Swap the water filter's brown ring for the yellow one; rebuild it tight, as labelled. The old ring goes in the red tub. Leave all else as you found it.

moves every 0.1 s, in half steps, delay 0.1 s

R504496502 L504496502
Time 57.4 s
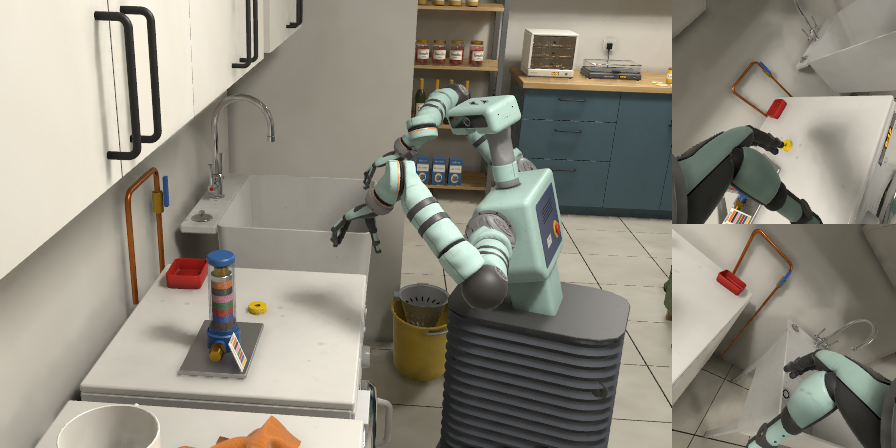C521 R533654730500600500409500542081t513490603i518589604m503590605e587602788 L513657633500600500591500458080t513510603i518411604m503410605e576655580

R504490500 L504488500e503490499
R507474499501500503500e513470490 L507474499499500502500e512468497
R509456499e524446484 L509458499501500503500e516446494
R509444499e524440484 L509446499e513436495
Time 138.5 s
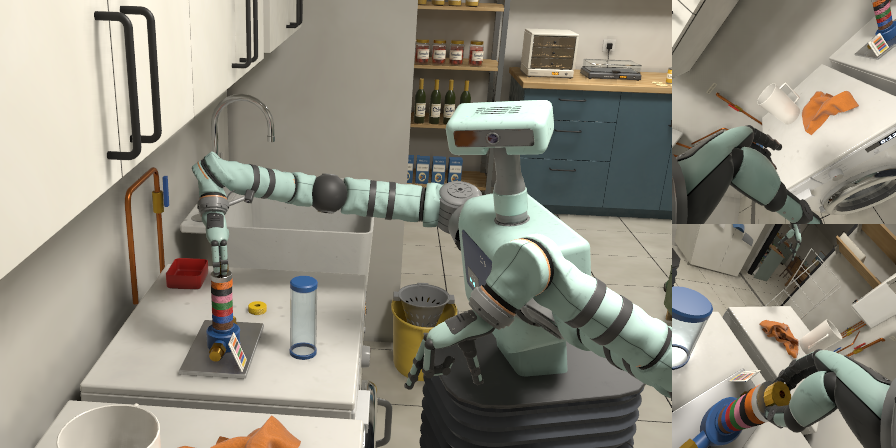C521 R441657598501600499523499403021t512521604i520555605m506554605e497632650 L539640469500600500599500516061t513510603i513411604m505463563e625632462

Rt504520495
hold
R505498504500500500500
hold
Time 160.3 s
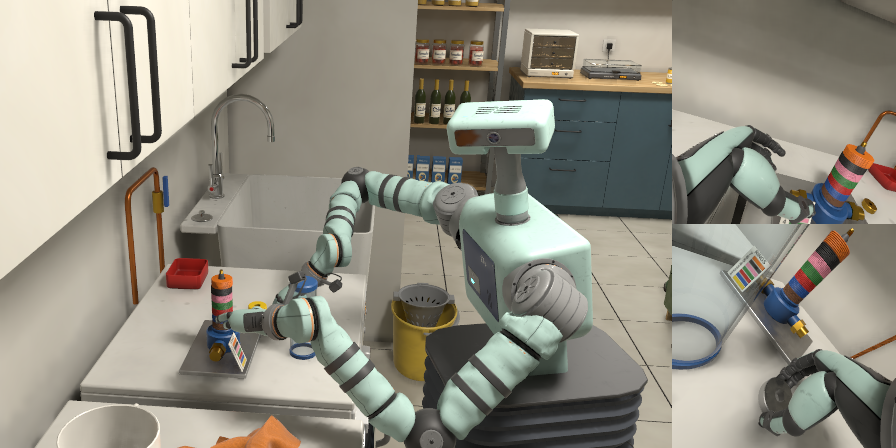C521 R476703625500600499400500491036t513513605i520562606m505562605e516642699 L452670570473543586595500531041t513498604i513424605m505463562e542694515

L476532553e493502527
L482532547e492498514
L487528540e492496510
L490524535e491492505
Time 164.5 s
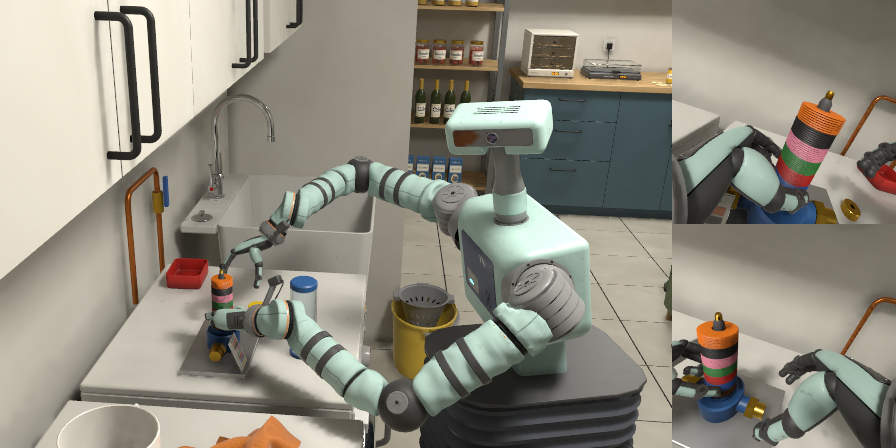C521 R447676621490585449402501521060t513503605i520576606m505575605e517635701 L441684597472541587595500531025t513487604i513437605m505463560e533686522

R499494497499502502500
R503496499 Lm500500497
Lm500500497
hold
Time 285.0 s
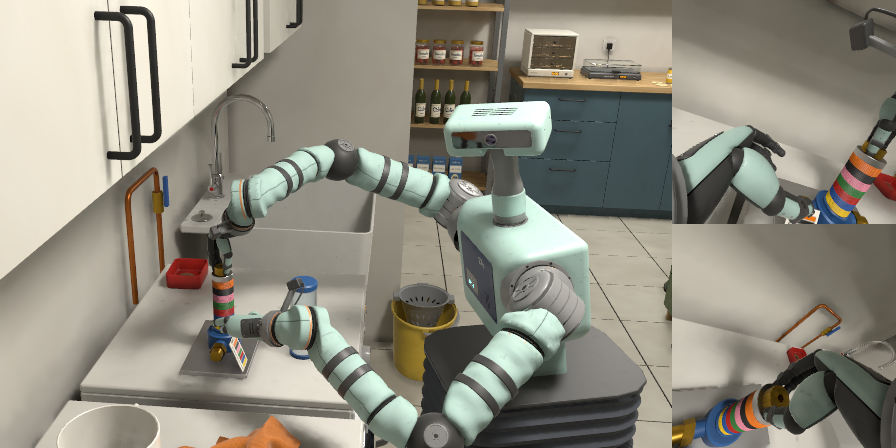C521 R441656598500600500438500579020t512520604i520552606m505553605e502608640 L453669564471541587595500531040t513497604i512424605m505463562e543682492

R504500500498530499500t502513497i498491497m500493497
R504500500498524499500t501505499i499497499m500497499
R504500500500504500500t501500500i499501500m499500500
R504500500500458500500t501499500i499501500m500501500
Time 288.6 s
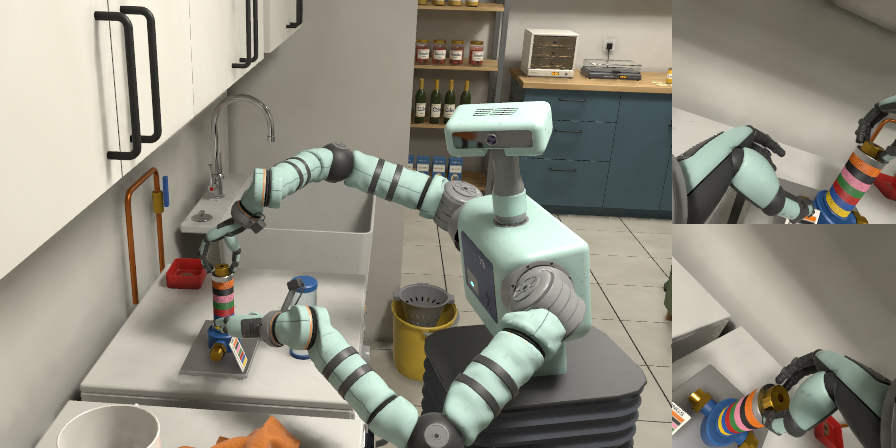C521 R441657598500600500401500512034t511516604i520562605m506562605e501616662 L453669564471540587595500531040t513497604i512424605m505463562e543681492

R504496502500504500500
R502496501500506500500t501504500i500495500m500495500
R502498501500506500500t501499500i500493500m500494500
R502498501500504500500i500493500m500494500
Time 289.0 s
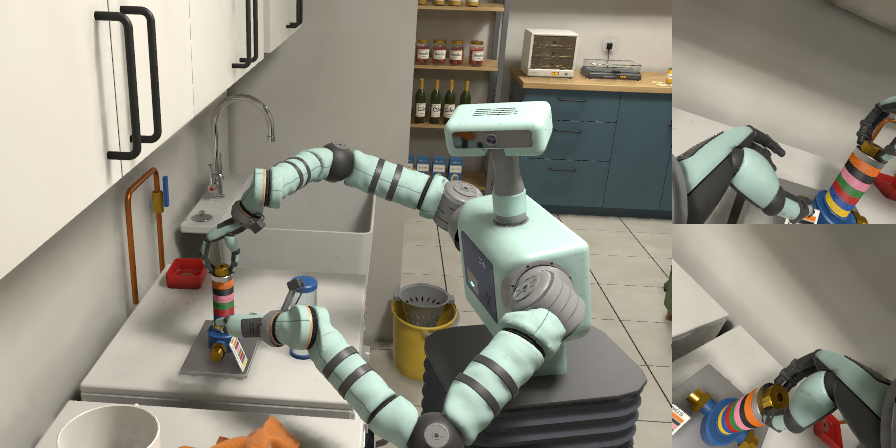C521 R441657598500600500401500516028t512517605i520558606m506558605e501616661 L453669564471540587595500531040t513497604i512424605m505463562e543681492

R502496501500504500500i500494500m500495500
R503498499500506500500t501501500i499498500m500499500
R504498500500510500500t501512498i499494498m500496498
R504498500500528500500t502522494i498490496m499492496
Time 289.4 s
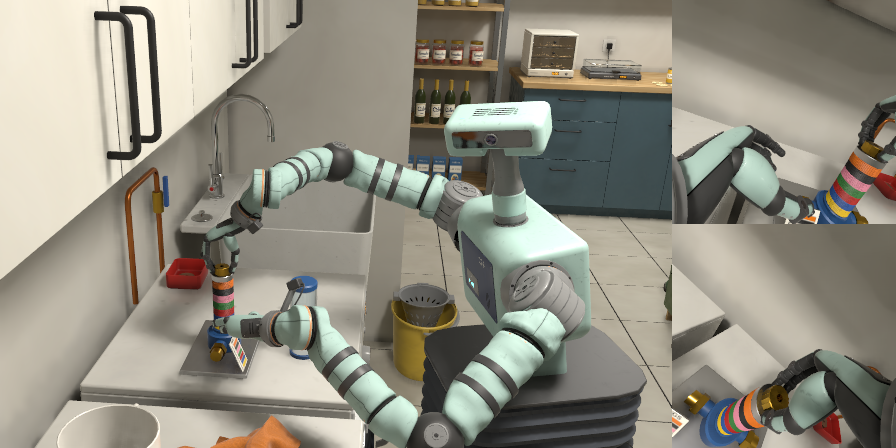C521 R441657598500600500402500519025t512516605i521554606m506554606e501615660 L453669564471541587595500531040t513497604i512424605m505463562e543681492

R504498502500550500500t503527491i498486494m499488494
R504498502500560500500i498487495
R504496502500562500500t504522494i498489497
R505496504500560500500t506524492i497489496m499487494
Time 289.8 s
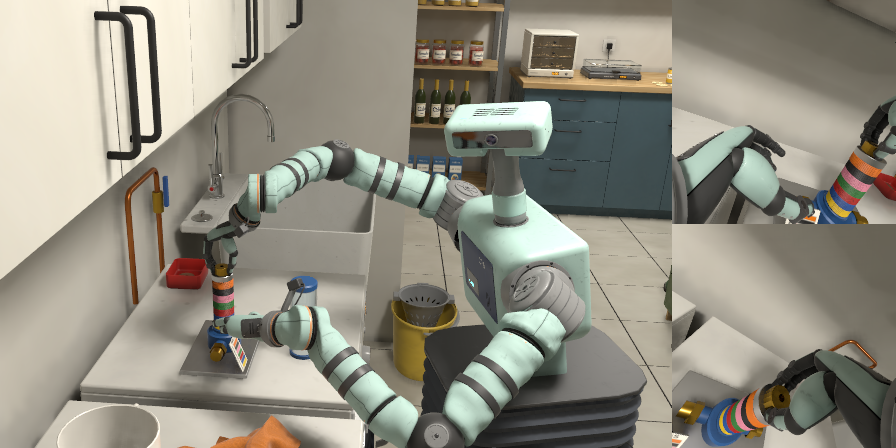C521 R441657598500600500416500554020t509520604i521551605m506555605e501611648 L453669563471540587595500531040t513497604i512424605m505463562e543682492

R505496504500556500500t508524492m499486494
R506496502500536500500
hold
hold
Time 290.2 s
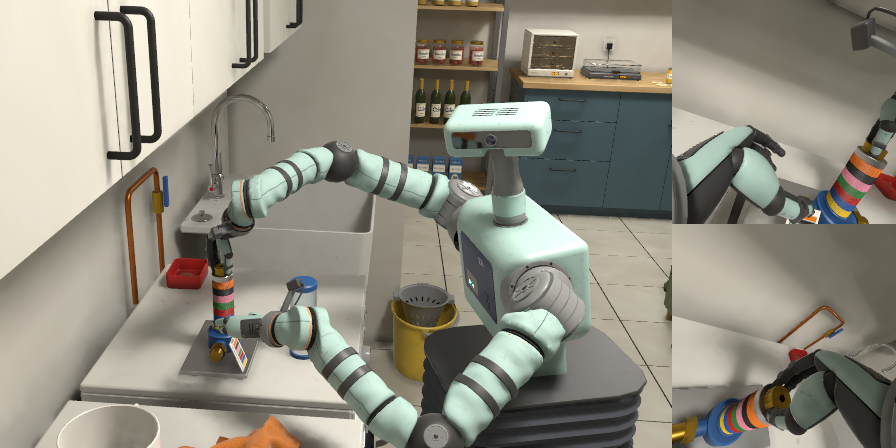C521 R441657598500600500437500578020t509520604i521552605m505555605e502609640 L453669563471540587595500531040t513497604i512424605m505463562e543682492

hold
R506498502500516500500t508521493m499488495
R506498502500532500500t506515497i498492498m499492497
R506498502500526500500t502505499i499497499m500497499
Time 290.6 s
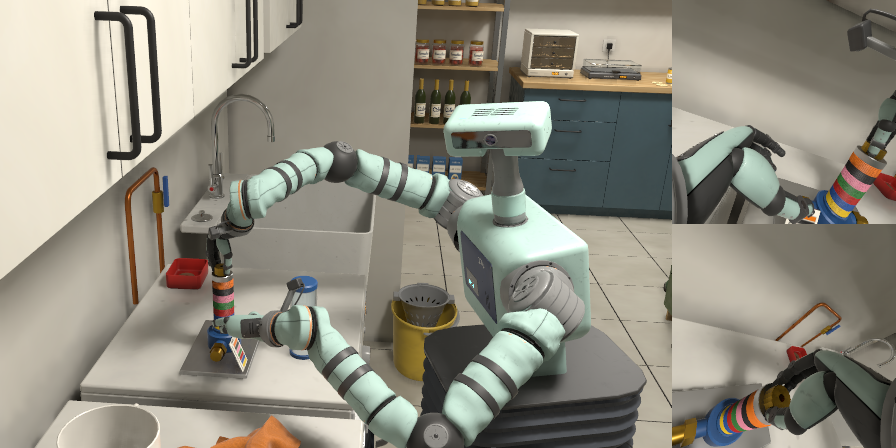C521 R441657598500600500445500583020t511520604i521552605m505555605e502609636 L453669564471541587595500531040t513497604i512424605m505463562e543682492

R506498502500504500500t499499500i500501500m501500500
R504498502500458500500t499499500i500501500m500501500
R504498502498414499500t499498500i500502500m500501500
R503498503498394499500t499498500i500502500m500502500
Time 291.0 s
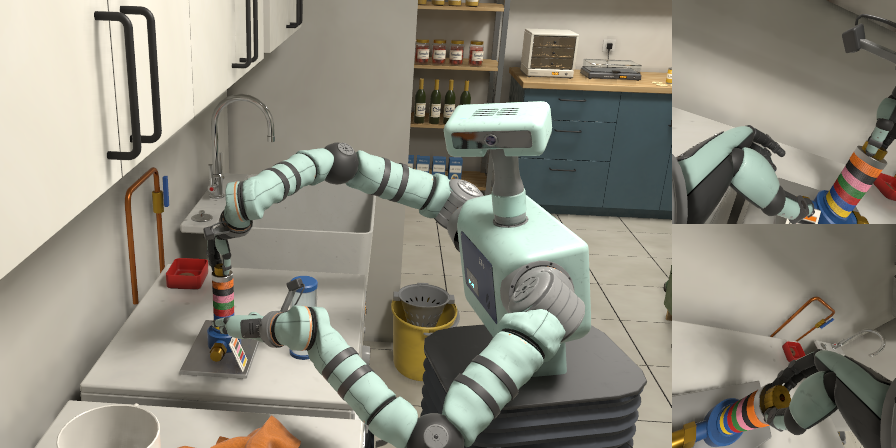C521 R441657598500600500433500574025t510518604i521554606m505557606e501610645 L453669563471540587595500531040t513497604i512424605m505463562e543681492

R502500501498390499500t500495500i500506500m500505500
R501498498500390500500t501496500i499509499m500507499
R501498498500390500500t503505500i499499499m500497500
R502498501498390499500i499499500m500496500
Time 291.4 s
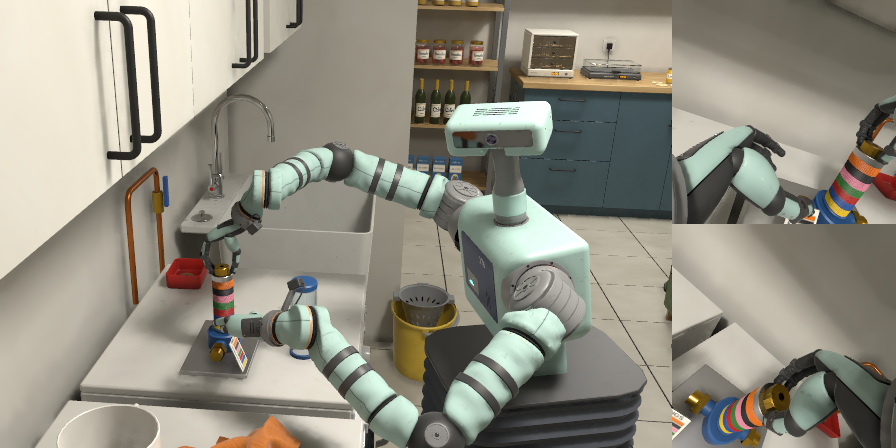C521 R441657598501600501400501501034t510515604i520562605m505562605e501619666 L453669564471541587595500531040t513497604i512424605m505463562e543681492

R501496503497398501500i500501500
R501496503497440501500t501502500i500501500m500499499
R502498501498490499500t500506499i500498500m500498499
R502498501500544500500t500510498i499495499m500497499
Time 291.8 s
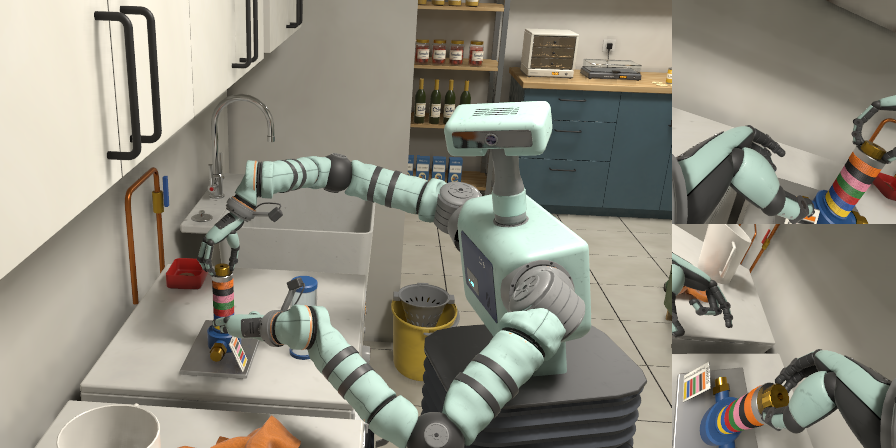C521 R441657598500600500415500447028t513518605i520561605m505558605e501626672 L453669564471541587595500531040t513497604i512424605m505463562e543681492

R502498501500586500500t500511498i499495499m500496499
R503496499500602500500t501511498i500496499m500496499e497446440
R501496498500606500500t503510498
R501498498500608500500t505510498i500496500m500496499
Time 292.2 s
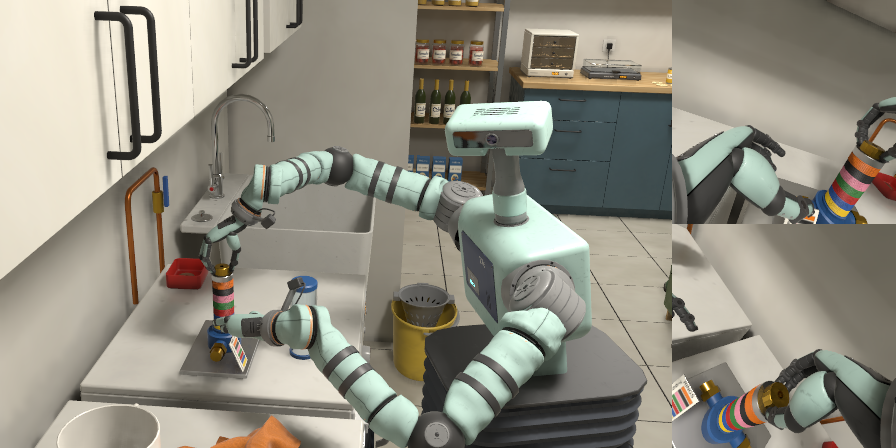C521 R442657599501600500400501496022t510522604i520557604m505556604e501618665 L453669564471541587595500531040t513497604i512424605m505463562e542681492

R502498496502610501500t508510498
R502498496502610501500t511510498
R502498494502602501500t510507499i499499500m500499500
R500496494502566501500t504502500m500501500
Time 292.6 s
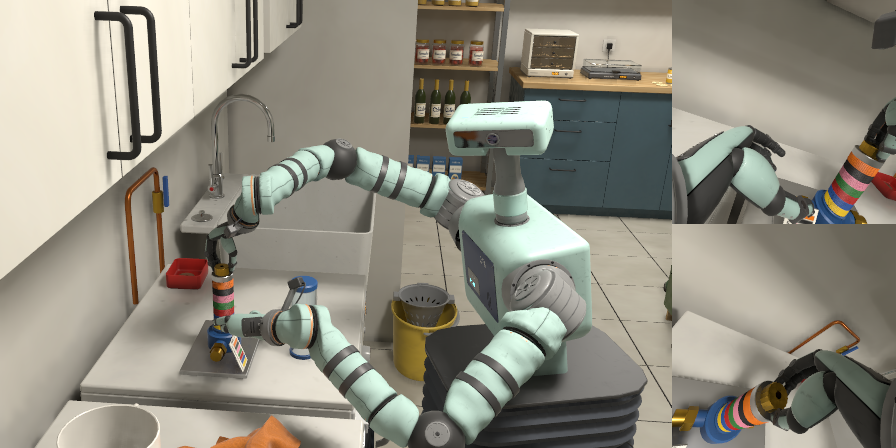C521 R442657599501600499435501576018t504523603i520555605m506553604e502609639 L453669564471541587595500531040t513497604i512424605m505463562e542681492

R498496495501522503500t501499500i500501500
R498498499500474500500t500498500i500501500m500501500
R502498501500436500500t500498500i501502500m500501500
R504498502499420502500t500498500i500503500m500501500
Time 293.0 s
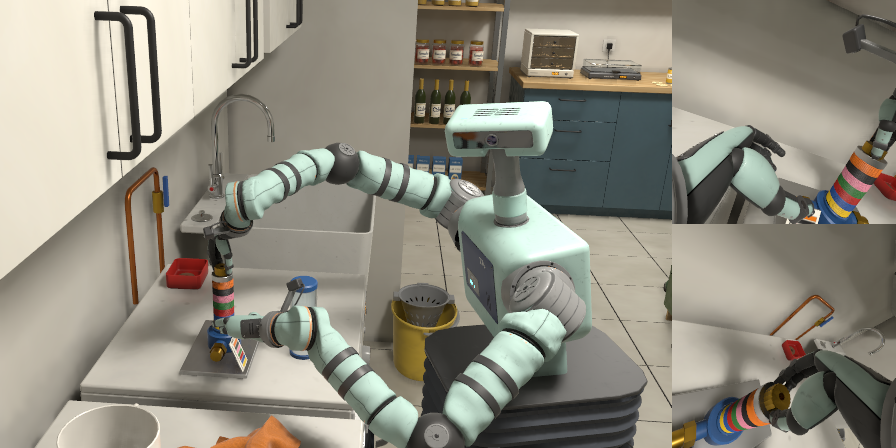C521 R441657598501600500443500582023t505521603i520556605m505556605e502609638 L453669563471540587595500531040t513497604i512424605m505463562e542681492

R502496501499416502500t501496500i500505500m500505500
R500496500500416500500t505496501i500505500m500506500
R502496501500422500500t506497501i500503500
R502496501498452499500
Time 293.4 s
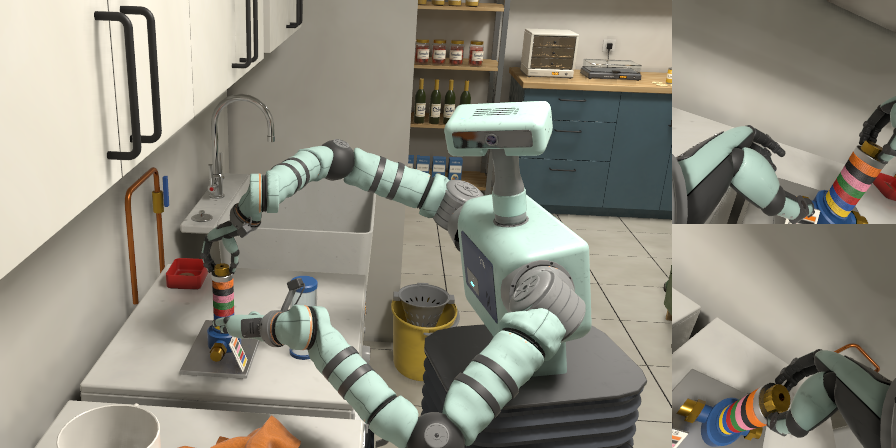C521 R441657598500600501406500533032t507517604i520562605m505561605e500613656 L453669564471540587595500531040t513497604i512424605m505463562e543681492

Rt503500500
hold
R504498502500500500500
Rt501500500
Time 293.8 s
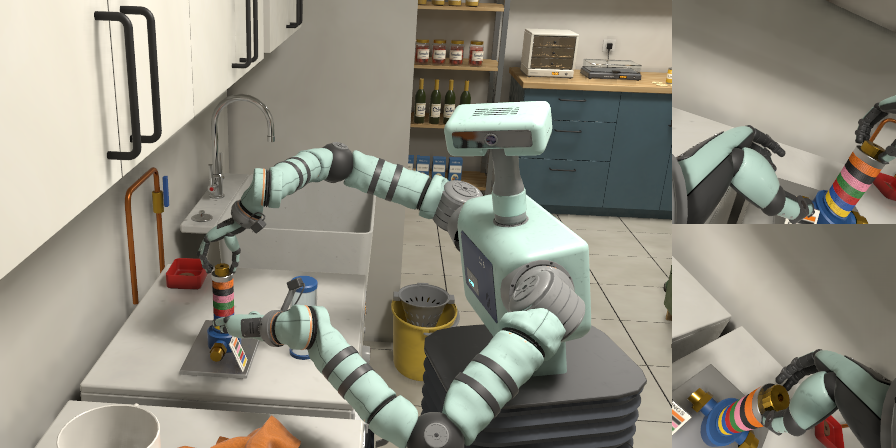C521 R441657598500600500401500512035t512515604i520563605m505563605e501616662 L453669564471540587595500531040t513497604i512424605m505463562e543681492

hold
R502496501t501503500i500498500m500498500
R502496501500504500500t500505500i500496500m500496500
hold
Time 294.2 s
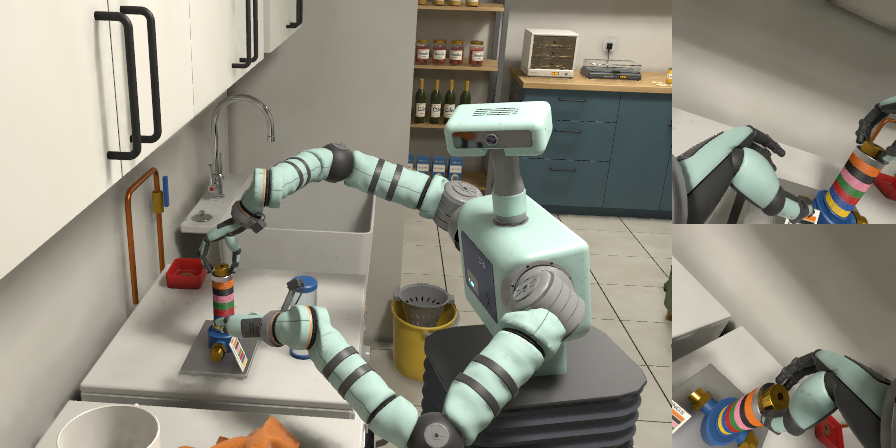C521 R441657598500600500401500512034t513516604i520562605m505563605e501616662 L453669564471541587595500531040t513497604i512424605m505463562e543681492

R503496499500504500500t500499500i500496500m500496500
R502496501500506500500i500496500m500496500
R502496501500506500500i500496500m500496500
R502498501500506500500i500496500m500496500
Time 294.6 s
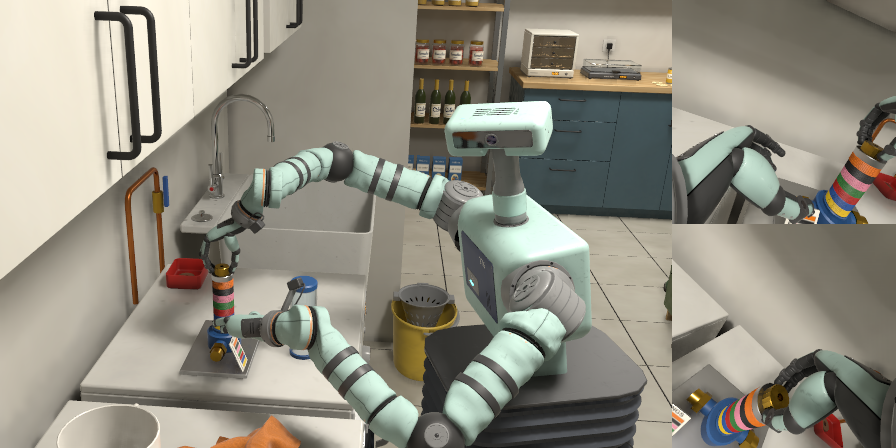C521 R441657598501600500401500516028t512517604i520557605m505557605e501615661 L453669564471540587595500531040t513497604i512424605m505463562e543681492

R504498502500506500500i500496500m500496500
R504496500500508500500i500496500m500496500
R504496500500528500500t501505500i499499500m500499500
R504498500500550500500t501515497i499494498m500495498
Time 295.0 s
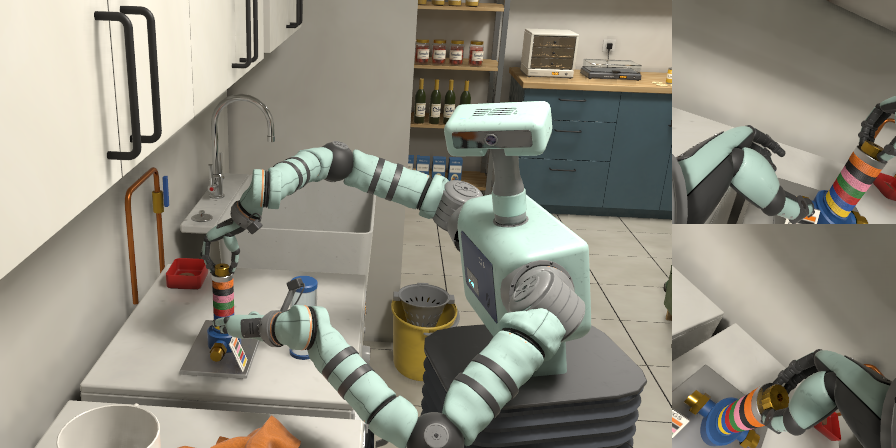C521 R441657598501600500402501521025t512516604i520554605m505554605e501615660 L453669564471541587595500531040t513497604i512424605m505463562e543681492

R504498500500560500500t502523493i498490496m499491495
R504496502502562501500t503525492i498488495m499488494
R504496502502562501500t504524492i498487495m499486494
R505496504500556500500i498488496
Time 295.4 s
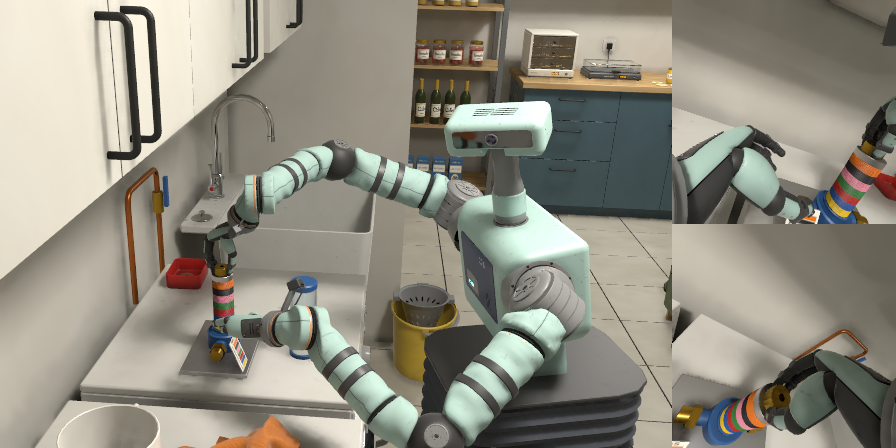C521 R441657598501600500419501559021t510520604i520553605m505555605e501611648 L453669563471540587595500531040t513497604i512424605m505463562e543682492

R507494505499536502500t508523493
Rm499485494
hold
hold
